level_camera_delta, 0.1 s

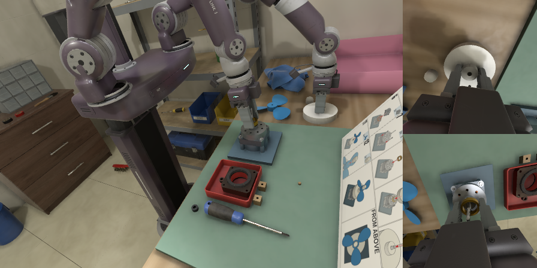R 63 376 553, 12 99 -6, -46 0 -89, 38. L 319 458 672, -1 100 0, -46 0 -89, 35. Base. Camera 497, -14 57 81, 97 24 0

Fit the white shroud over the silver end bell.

R501507501500500499490 L501500500500500500468 B500500500
